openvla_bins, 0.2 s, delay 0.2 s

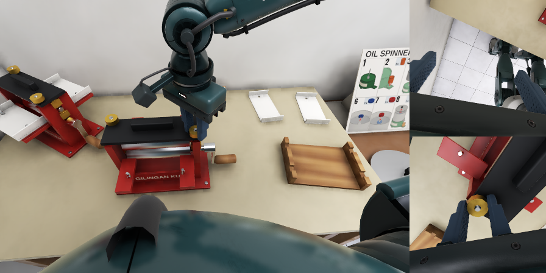R -19 -14 415, 1 64 77, -76 -49 42, 26. L -443 14 150, 0 64 76, 97 -19 16, 110. Base. Head -15 50. Camera 501, 0 -64 -76

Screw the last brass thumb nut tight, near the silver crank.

128 128 128 128 128 128 87 128 128 128 128 128 128 255 128 128 128 128 128
